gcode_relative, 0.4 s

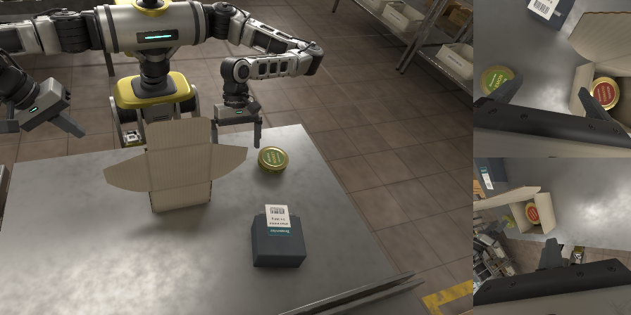R 369 -247 237, 5 52 -85, -8 -85 -52, 0. L 436 128 138, 41 -5 -91, -10 -99 0, 110. Base. Camera 940 -164 745, -57 34 -75, 39 91 12

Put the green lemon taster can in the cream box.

T2 G91 G1 X-13.8 Y92.9 Z-20.5 A1.4 B10.4 C-0.3 S109.8
